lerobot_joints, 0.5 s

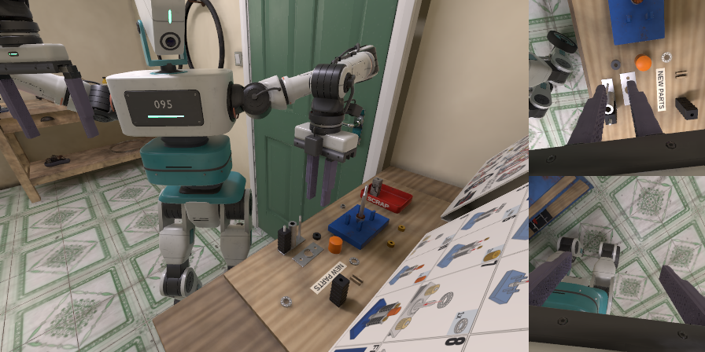R joints 132 44 -87 114 -48 105 -103, 305 -166 1157, 0 0 -100, 0 -100 0, 128. L joints 25 109 -17 127 109 -87 -16, 297 402 990, 0 0 -100, 72 69 0, 30. Torso joints 342. Camera 784 307 1309, -88 -6 -48, -5 100 -2
{"right_j1.pos": 132.0, "right_j2.pos": 43.9, "right_j3.pos": -87.1, "right_j4.pos": 114.1, "right_j5.pos": -47.8, "right_j6.pos": 104.9, "right_j7.pos": -103.0, "right_grip.pos": 100, "left_j1.pos": 24.7, "left_j2.pos": 108.7, "left_j3.pos": -16.8, "left_j4.pos": 127.3, "left_j5.pos": 108.9, "left_j6.pos": -86.8, "left_j7.pos": -15.9, "left_grip.pos": 24, "t1.pos": 341.5}

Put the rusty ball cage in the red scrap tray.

{"right_j1.pos": 131.9, "right_j2.pos": 43.9, "right_j3.pos": -87.1, "right_j4.pos": 114.3, "right_j5.pos": -48.0, "right_j6.pos": 104.8, "right_j7.pos": -102.9, "right_grip.pos": 100, "left_j1.pos": 43.6, "left_j2.pos": 122.3, "left_j3.pos": -40.9, "left_j4.pos": 116.0, "left_j5.pos": 113.5, "left_j6.pos": -86.6, "left_j7.pos": -43.2, "left_grip.pos": 24, "t1.pos": 342.7}
